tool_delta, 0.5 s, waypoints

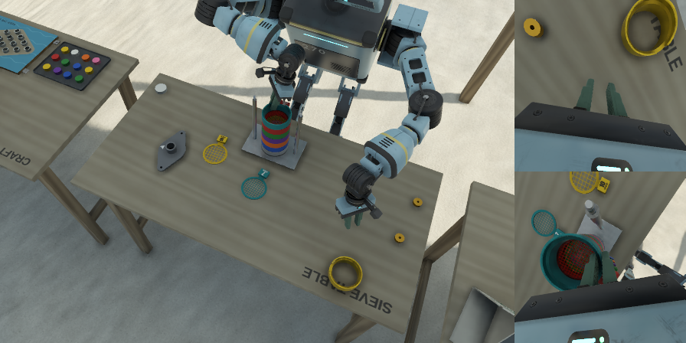R 62 1045 917, -24 97 -7, -28 0 96, 9. L 316 1160 516, 9 97 -24, -94 1 -33, 24. Base. Camera 1241, 0 85 52, 100 -1 0

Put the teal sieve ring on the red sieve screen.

R500500500500500500544 L500500500
